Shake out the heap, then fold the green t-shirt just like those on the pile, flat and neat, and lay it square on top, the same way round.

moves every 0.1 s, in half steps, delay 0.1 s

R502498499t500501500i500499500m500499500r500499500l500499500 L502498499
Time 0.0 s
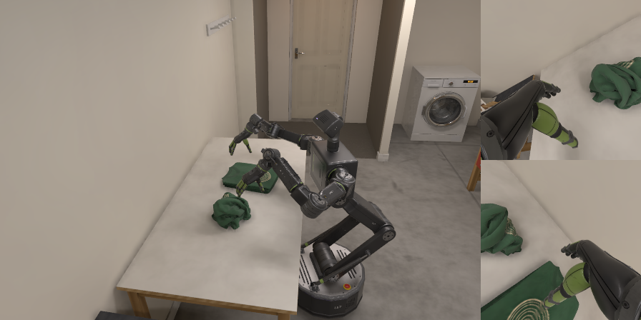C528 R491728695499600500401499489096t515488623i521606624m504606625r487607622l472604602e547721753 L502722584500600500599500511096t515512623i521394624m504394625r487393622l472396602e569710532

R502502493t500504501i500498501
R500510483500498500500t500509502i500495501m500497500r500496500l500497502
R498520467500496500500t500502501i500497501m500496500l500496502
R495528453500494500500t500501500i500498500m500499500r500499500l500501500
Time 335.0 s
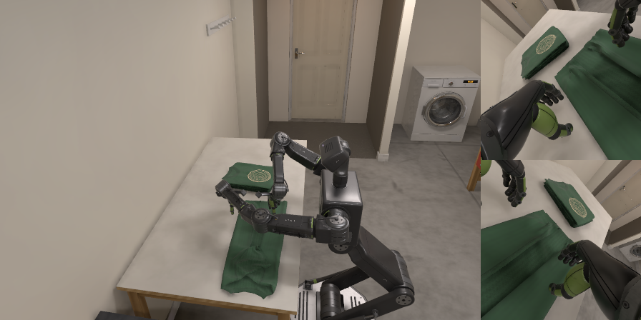C528 R531771603501600494488506599053t515513625i521581626m504581626r487581621l472584610e546689645 L479772614498600495469495405054t515488624i521419625m504418625r488418622l472416609e514729535

hold
hold
L502498499
hold
B499497500
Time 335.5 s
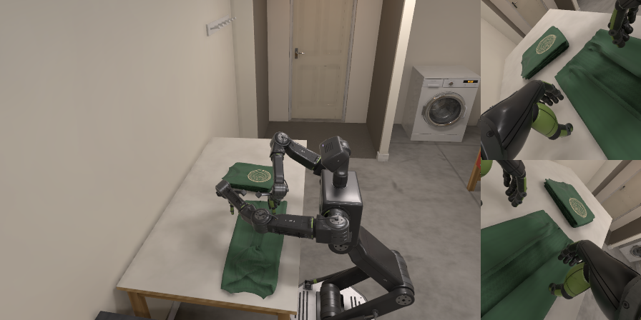C528 R531772603501600494488506599053t515513625i521581626m504581626r487581621l472584610e546689645 L479772614498600495469495405054t515488624i521419625m504418625r488418622l472416609e514729534

B497487500
B495473500
B493460499
B491452499
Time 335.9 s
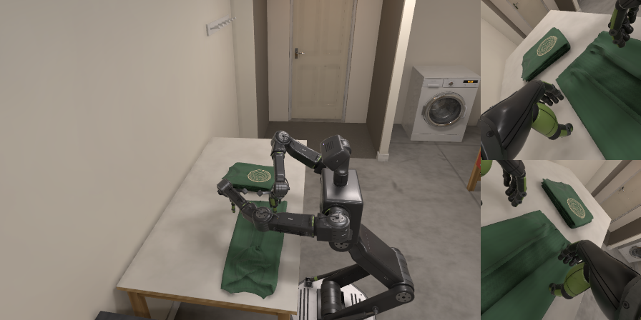C528 R533771609501600495488505599053t515512625i521581626m504581626r487581621l472584610e548689650 L482772620498600496469495405054t515488624i521419625m504418625r488418622l472416609e516730539

B490446499
R502498499 B490446500
B490451500
B491459499
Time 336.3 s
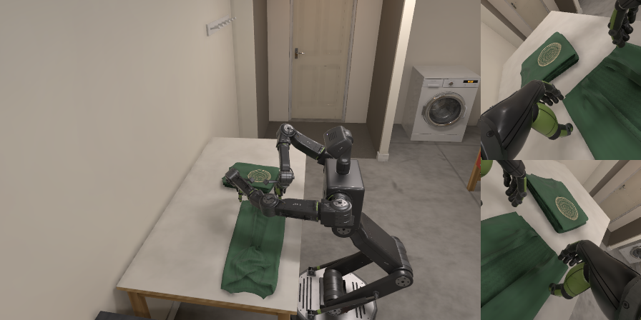C528 R543772633500600494488506599053t515513625i521581626m504581626r487581621l472584610e557689672 L491772644498600495469494405054t515488624i521419625m504418625r488418622l472416609e524729561

B494470499
B497483500
hold
hold
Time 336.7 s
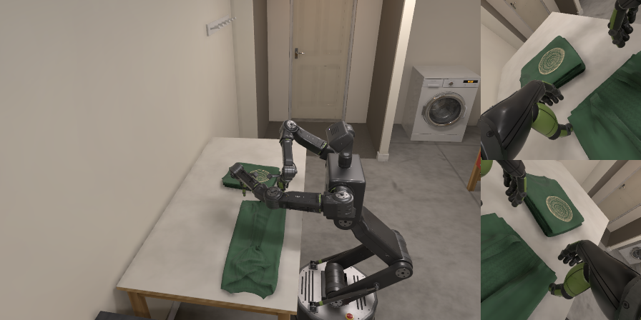C528 R547772644500600494488506599053t515513625i521581626m504581626r487582621l472584610e562689685 L496772655498600495469494405054t515488624i521419625m504418625r488418622l472416609e530730574

hold
hold
R505498507500502500500
R503498503
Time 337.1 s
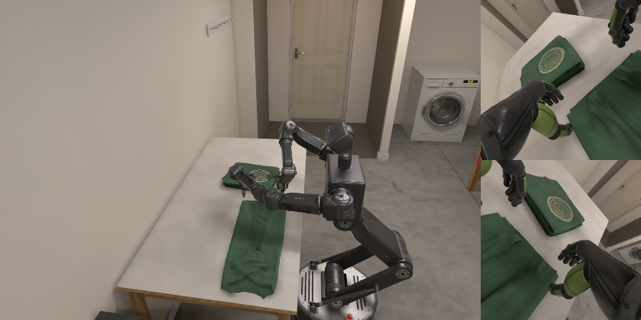C528 R547772643501600495488505599053t515513625i521581626m504581626r487581621l472584610e562689685 L496772653498600495469495405054t515488624i521419625m504418625r488418622l472416609e530730574

hold
hold
R501502497 L501502497
R502508499 L504506499
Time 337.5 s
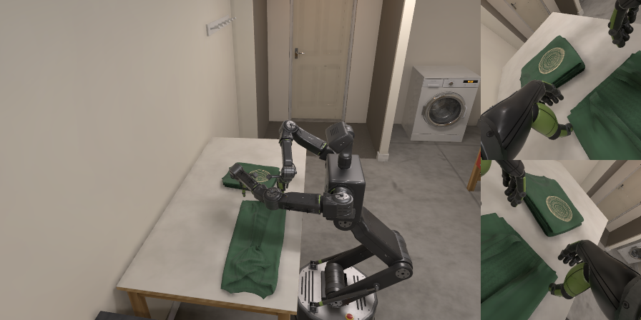C528 R547772643501600495489505599053t515512625i521581626m504581626r487581621l472584610e562689685 L496772654498600495469495405054t515488624i521419625m504418625r488418622l472416609e530729574

R503514503 L504512499e498498501
R503518503 L502518499e499498503
R501522504498500501500 L502522499498498501500e501500502
R501526504 L504524499
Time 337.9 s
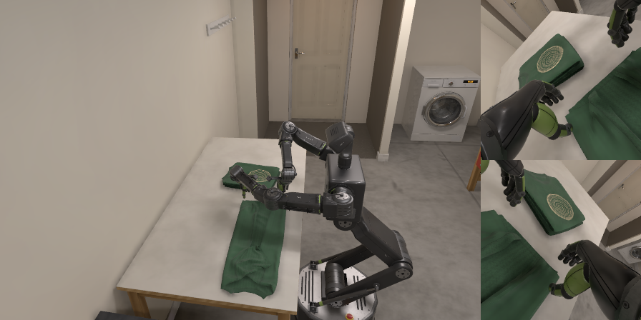C528 R547775644501600495489505599053t515512625i521581626m504581626r487581621l472584610e561691685 L496775654498600495469494405054t515488624i521419625m504418625r488418622l472416609e530730574

R501528504 L502524499
R501526504498502501500 L501526497
R501526504 L502526499498498501500e502506506
R503528503 L502526499
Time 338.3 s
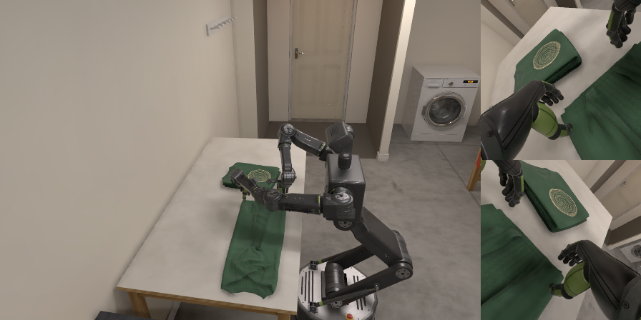C528 R547782645501600493490507599053t515513625i521581626m504581626r487581621l472584610e560694685 L496781654498600494470493405054t515488624i521419625m504418625r488418622l472416609e530732574

R503524503 L502522499
R503520501 L504520499
R503514501498500501500 L504512499
R500510500 L501508497
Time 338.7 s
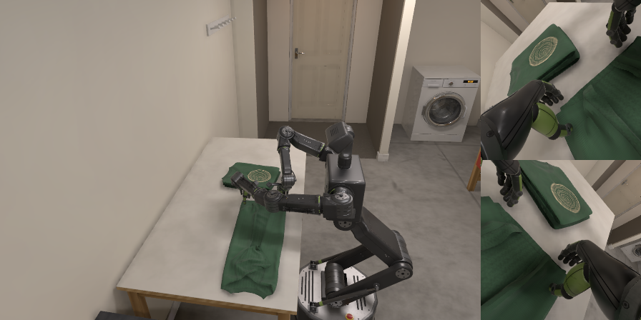C528 R548787646501600493490507599053t515513625i521581626m504581626r487581621l472584610e558698685 L496786654498600493470493405054t515488624i521419625m504418625r488418622l472416609e530734575

L501504497
R502500499
hold
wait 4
L503496497
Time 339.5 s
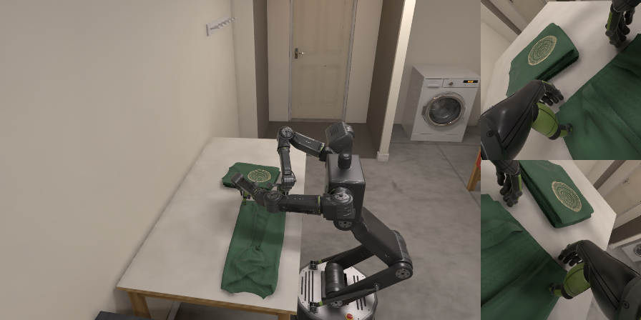C528 R548788646500600492490508599053t515512625i521581626m504581626r487581621l472584610e558699686 L496788654498600493470493405054t515488624i521419625m504418625r488418622l472416609e531735575

hold
hold
L502496499
hold
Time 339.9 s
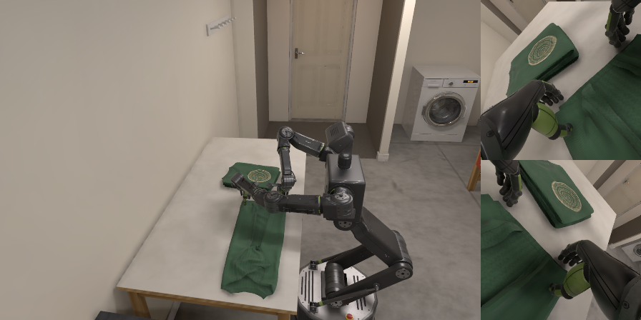C528 R547788646500600492490508599053t515512625i521581626m504581626r487581621l472584610e558699686 L496787654498600493470493405054t515488624i521419625m504418625r488418622l472416609e530734574

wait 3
L502500499
hold
R502500499
hold
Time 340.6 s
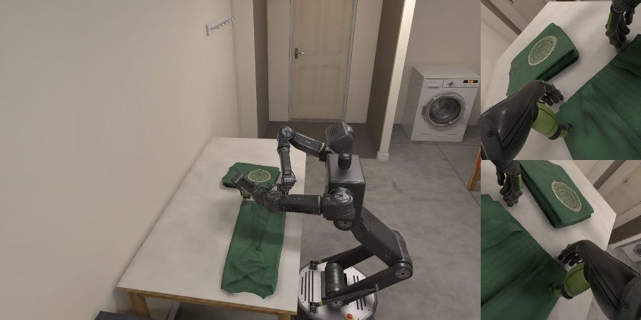C528 R547788646500600492490508599053t515512625i521581626m504581626r487581621l472584610e558699686 L496787654498600493470493405054t515488624i521419625m504418625r488418622l472416609e531734575

R501500497 L503498497
L503500497
Rt500503500i500498500m500499500r500494500l500493500 L500500496t500497500i500502500m500501500r500506500l500506500
R503500497t500509499i500495499m500497499 L500500496t501489499i500506499m500503499
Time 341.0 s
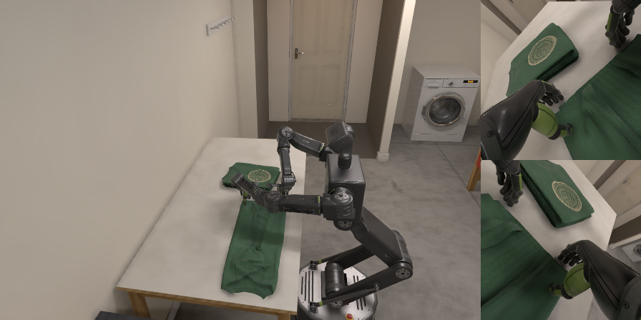C528 R547789646500600492490508599053t515513625i521581626m504581626r487581621l472584610e558699686 L496788654498600493470493405054t515488624i521419625m504418625r488418622l472416609e531735574

R502500495t500505500i500498500m500498500 L500498496t500496500i500502500m500501500r500505500l500505500
R502500493t501516497i500492499m500494499r500496500l500497500 L502498493t501484498i500508499m500506499r500504500l500503500
R502498493t500502500i500498500m500499500 L502498493t499500500i500503500m500504500r500502500l500501500
R502498495t500512498i500492499m500496499r500497500l500497500 L500498494m500504500
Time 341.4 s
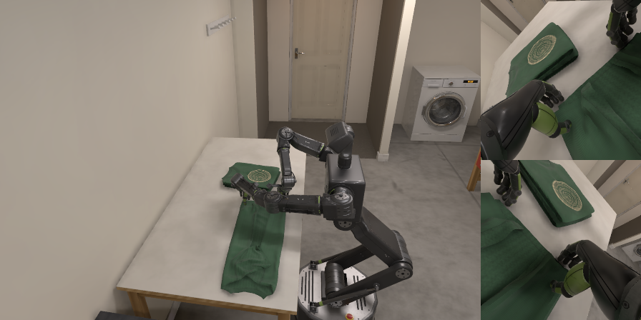C528 R548789645500600492490508599041t516521624i521577625m504578625r487575621l472577610e557700685 L496788653498600493470493405042t516479624i521423625m504421625r488424622l472422609e530735574

R502498495t499499500i500500501m500499500r500497500l500497500 L500498494t499504501i500501501m500504501r500502500l500502500
R502500495t501512497i500493499m500495499r500497500l500497500 L502498493t500494499i500503500m500501500r500504500l500504500
R502500493t502522493i499487497m500492499r500497500l501497500 L502500493t502479495i500510498m500504499l500504500
R502500493t503527490i499484496m500491498r500497500 L500500494t503466489i500517496m500508498r500504500l500504500
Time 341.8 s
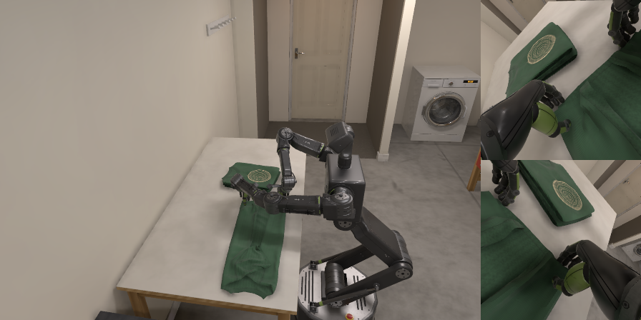C528 R548789644500600492490508599029t516529623i521572625m504574625r487571621l472573610e557700684 L495788652498600493470493405036t515478624i521427625m504426625r488427622l472425609e530735573

R502500493t502522491i499486496m500491498r500496500l500496500 L500500496t503470488i500517495m500509497r500503500l500504500
R502500495t501509497i500492498m500494499r500495500l500494500 L500498494t502481492i500513496m500509498r500505500l500505500
R502498495t500506498i500492498r500495500 L502498493t501490496i499510497m500506499r500506500l500506500
R502498495t500504500i500493499r500496500l500495500 L502500495t501494499i499510498r500505500l500505500
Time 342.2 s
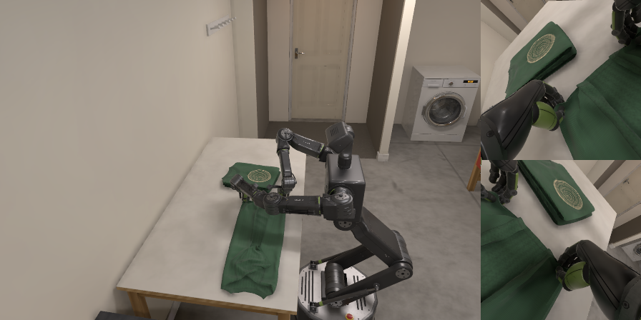C528 R548790643500600492490508599000t517548617i520562623m504564623r487567621l472569610e556700683 L495789651498600493470493405000t517450616i521439623m504435622r488432622l472430609e530735572

R502500495t500506499i500491498m500496500r500496500 L500500496t501492497i499512497m500503500r500504500l500504500
R502500495t500505499i500492498l500497500 L500500494t501494498i500511497r500504500l500504500
R502500493t501511495i500487496m501494499r500497500l500497500 L502500493t501492497i500513496m500503500r500504500l500504500
R503500492t500510496r500497500 L502500493t501493497i500512496
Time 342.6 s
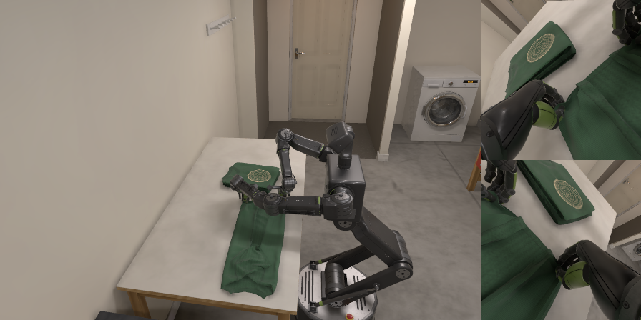C528 R548790642500600492490508599000t518548619i521562624m504562624r487561621l472564610e556701682 L495789650498600493470493405000t516450617i521439624m504440622r488438622l472436609e530736571

Rt501516492i499484495m501493498l500498500 L500498494t502487494i499516495m500504500r500503500l500502500
R502500495t501517491i499483494r500498500l500498500 L500500494t502486493i499516494m500504499l500502500
R502500495t501519490i499482493m500493497 L500500494t502485492i498517494m500505499r500502500
R502500493i500481493m500492497r500498500l500498500 L500500494498500501500t503483491i498518493m500505498r500502500l501503500
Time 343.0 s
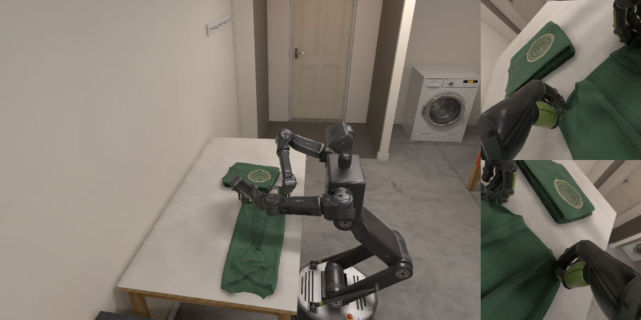C528 R548790641500600492490508599000t518548619i520562625m505560624r487559621l472561610e556701681 L495789649498600493470493405000t516449618i522440625m504442623r488442622l472439609e529736570

R502498493t502520489 L500498494
R502500495 L500498494i499519492m501505498r500502500
R502500495i498480492m500492497r500499500l500499500 L500500494t503483490m501506498l500501500
Rt501521489r500499500 Li500520492
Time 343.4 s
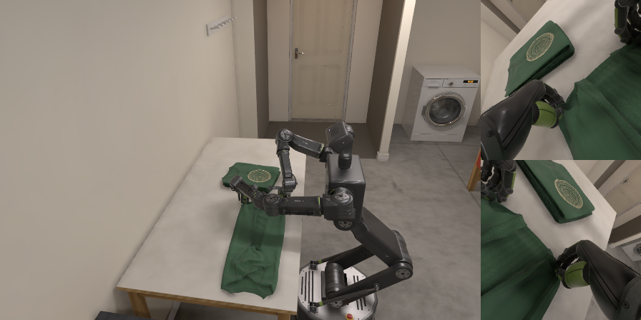C528 R548790640500600492490508599000t519548620i522562625m504560624r487557622l472559610e555701680 L494789648498600492470492405000t515449618i520440625m504442623r488444622l473442609e529736569

R501498497m500492497l500499500 Lt504482490r500501500
Rt501521488i498479492r500499500 L502498499l500501500
Rt501521488m500491496r500499500l500499500
L504498499m500506498r500501500
Rr500499500l500499500
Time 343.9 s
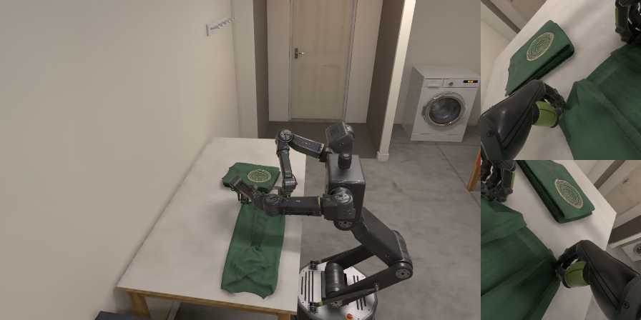C528 R548789640500600492490508599000t518549620i521562626m504559624r487555622l472558610e555701680 L494789648497600492470492405000t516448618i521440625m504443624r488445622l473443609e529736569

Ri500478492
Lt503482490i498521492m501506497
R502498499 L502496499l500501500
R502496499t501522488m501492497r500499500l500499500 L502494499t503481489
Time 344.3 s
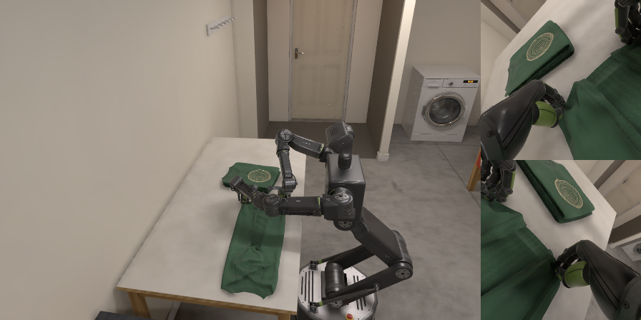C528 R548789640500600492490508599000t518548620i524561626m503558624r487555622l472557610e555701680 L494789648497600492470492405000t516449619i521440625m504444624r488446622l473443609e529736569

R503490501 L503490501r500501500
R503484501m501492497 L503484501
R503482501t502522487i495479491m501491496r500499500 L503478501
R503478501t502522487l500499500 L503476501
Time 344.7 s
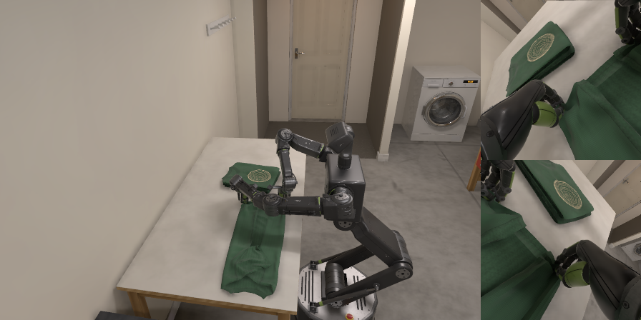C528 R548788640501600492490508599000t518549620i525560626m504558624r487554622l472556610e556700681 L494787648497600492470492405000t515449619i518440626m504444623r488446622l473444609e529735569

R501476502 L503476501
R501476502 L503476501
R503476501 L503476501
R503476501 L503476501
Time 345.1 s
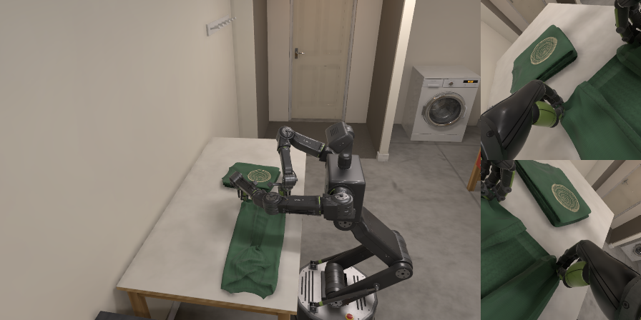C528 R548783641500600492490508599000t515549620i520560626m504557624r487553622l472555610e557697682 L494782649497600492470492405000t515449619i518440626m504444623r488447622l473444609e529732569

R503478501501500497500 L503478501
R502480499 L503480501
R500482500500500500500 L502482499
R502486499 L502486499
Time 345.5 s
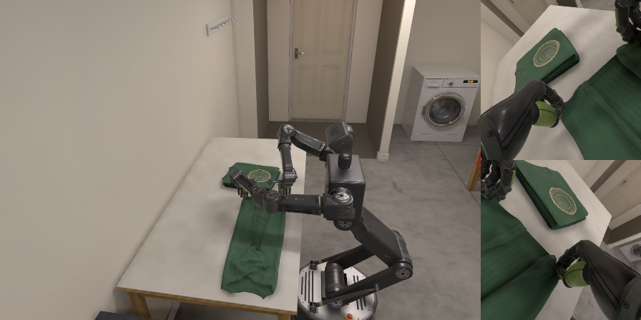C528 R548779641502600493490508599000t515549620i520560626m504557624r487553622l472555610e559694683 L494778649497600492470492405000t515449619i518440626m504444623r488447622l473444609e529730570

R502492499 L502492499
hold
hold
hold
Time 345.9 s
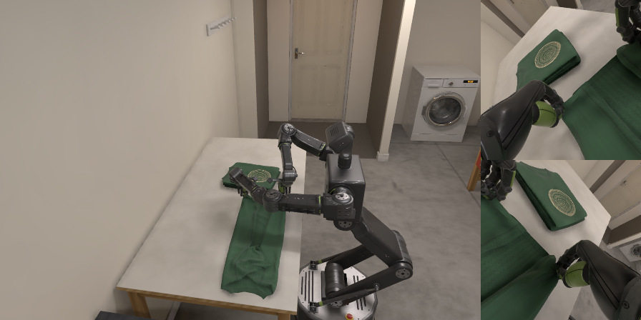C528 R548777641501600492490508599000t515549620i520560626m504557624r487553622l472555610e560693684 L494776649497600492470492405000t515449619i518440626m504444623r488447622l473444609e529729570

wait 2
R502492499 L501490497
R504484499 L501484497502498499500
R503474497500502500500 L502474499
R503466497 L504468499
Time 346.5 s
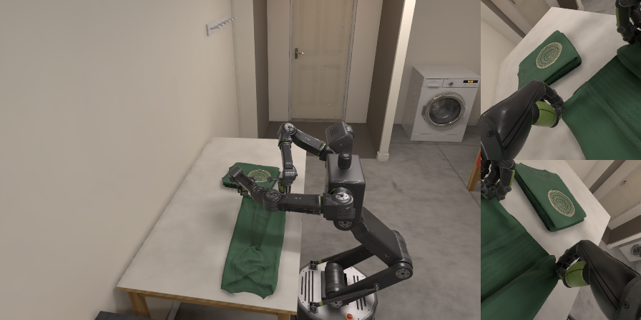C528 R549775641501600492490508599000t515549620i520560626m504557624r487553622l472555610e560693684 L494774649498600493471493405000t515449619i518440626m504444623r488447622l473444609e529729570

R501460497 L504460499
R503456497500502500500 L501454497
R502454495e516470498 L501454497500498500500e502470506
R503454497503502501500e522458491 L502454499
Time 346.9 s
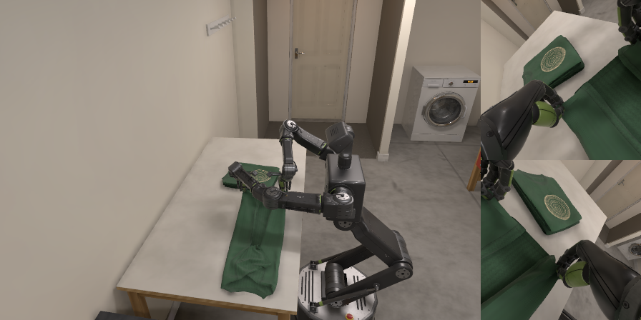C528 R549766641501600492492508599000t515549620i520560626m504557624r487553622l472555610e563688685 L494766649498600493471493405000t515449619i518440626m504444623r488447622l473444609e528725570

R503454497e525454488 L501454497
R503456497500502500500e524464495 L504454499
R503454497e521472498 L502452499502498499500
R503454497500502500500e524468495 L502454499
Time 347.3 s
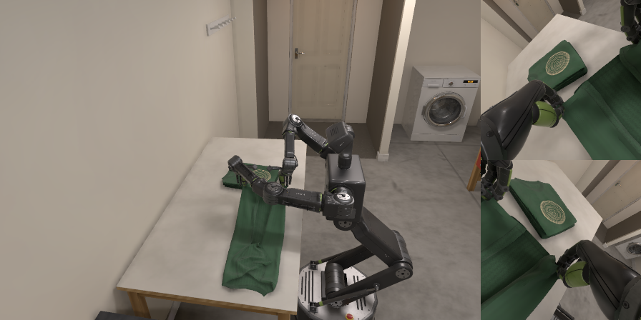C528 R549757640500600493493507599000t515549620i520560626m504557624r487553622l472555610e568679684 L494756649498600493472493404000t515449619i518440626m504444623r488447622l473444609e529719570

R501454497500504500500e529462491 L502454499500498500500
R501454497500504500500e527468492 L503454497500496500500e507466508
R503454497e529470491 L504454499e509466507
R503454497500504500500e532466488 L502454499500496500500
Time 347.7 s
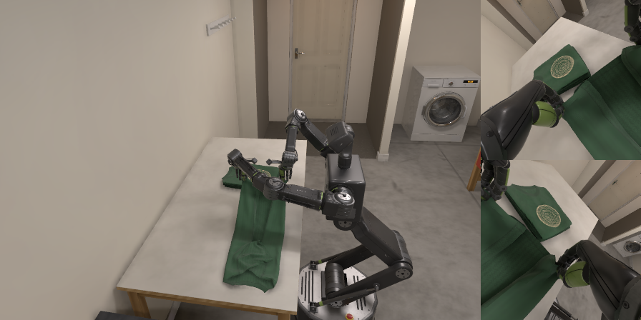C528 R549747640500600493495507600000t515549620i520560626m504557624r487553622l472555610e574672682 L494746649499600493474493404000t515449619i518440626m504444623r488447622l473444609e530713572

R504456499e530470488 L502454499
R502456499502502499500e528472489 L501454497500498500500
R502460499502502499500e529474487 L502458499500496500500
R503464497500504500500e524480491 L502464499
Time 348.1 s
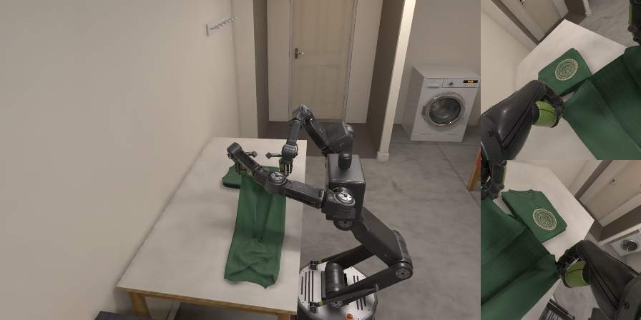C528 R549737639500600493497507600000t515549620i520560626m504557624r487553622l472555610e581665680 L494737649499600493476493403000t515449619i518440626m504444623r488447622l473444609e532707574

R503472497 L501472497
R502480499 L504480499
L502490499
R502496499
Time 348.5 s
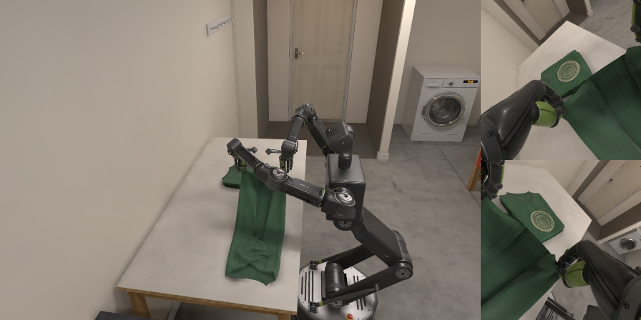C528 R549732639500600493499507600000t515549620i519560626m504557624r487553622l472555610e585662679 L494732649499600493477493403000t515449619i518440626m504444623r488447622l473444609e534703577

hold
hold
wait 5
B500501500
B500507500
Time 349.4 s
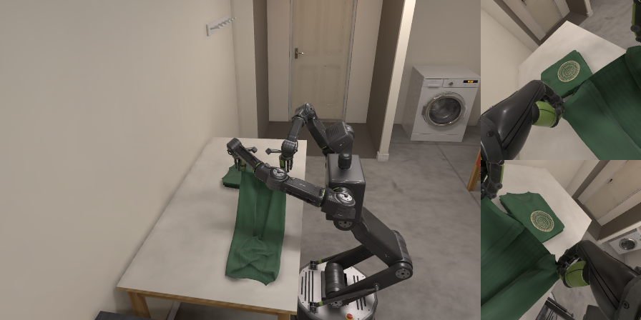C528 R549732639500600493499507600000t515549620i519560626m504557624r487553622l472555610e585662679 L494732649499600493477493403000t515449619i518440626m504444623r488447622l473444609e534703577

B499517500
B499529500
L501496487503498501500 B498539500
B498548500
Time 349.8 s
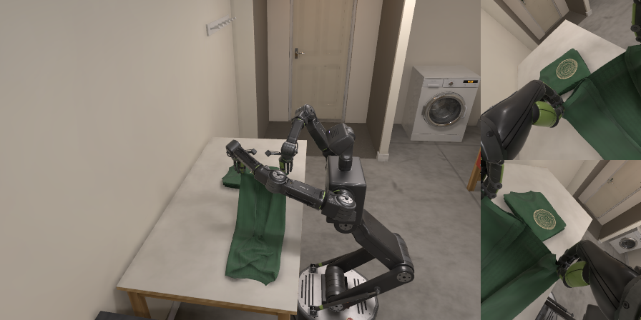C528 R548732631500600493499507600000t515549620i519560626m504557624r487553622l472555610e583662672 L493732641499600493477493403000t515449619i518440626m504444623r488447622l473444609e533703570

B498555500
B498559500
B497562500
B497562500
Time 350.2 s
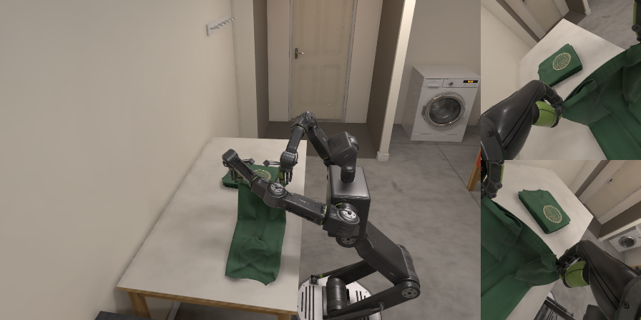C528 R543732606500600493499507600000t515549620i519560626m504557624r487553622l472555610e580662649 L489732616499600494478494403000t515449619i518440626m504445623r488447622l473444609e529703546

B497561500
B497557500
B498551500
B498544500
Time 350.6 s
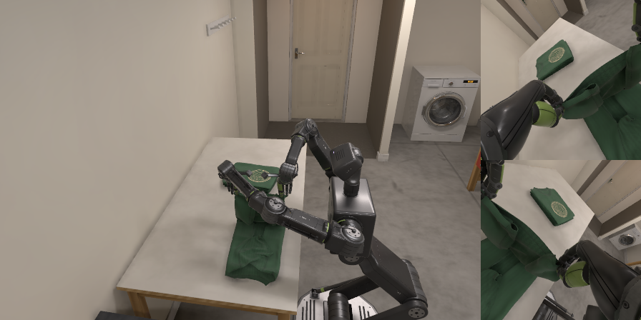C528 R540732580500600493499507600000t515549620i519560626m504557624r487553622l472555610e576662623 L485731589499600494478494403000t515449619i518440626m504445623r488447622l473444609e525703520

B499535500
B499524500
B499512500
hold
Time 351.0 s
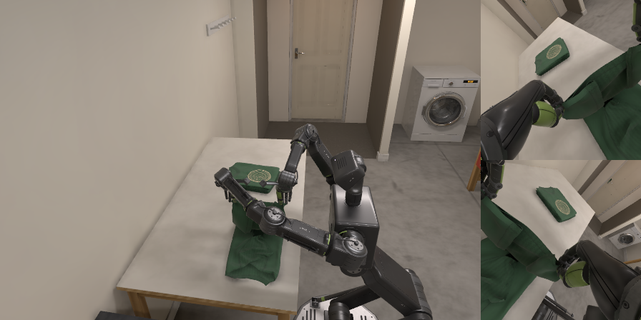C528 R537732566500600493499507600000t515549620i519560626m504557624r487553622l472555610e573662607 L483732575499600494478494403000t515449619i518440626m504445623r488447622l473444609e523703504

hold
hold
hold
hold
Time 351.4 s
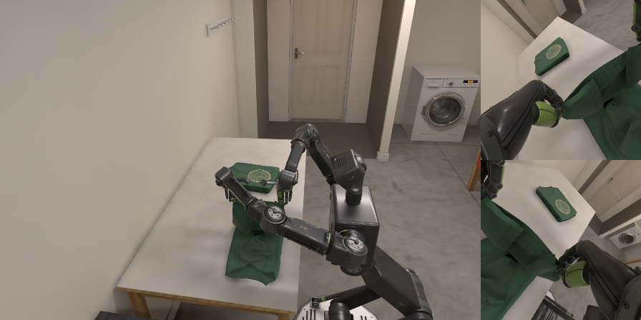C528 R538732567500600493499507600000t515549620i519560626m504557624r487553622l472555610e574662606 L483732577499600493478493403000t515449619i518440626m504445623r488447622l473444609e523703503

hold
hold
hold
hold
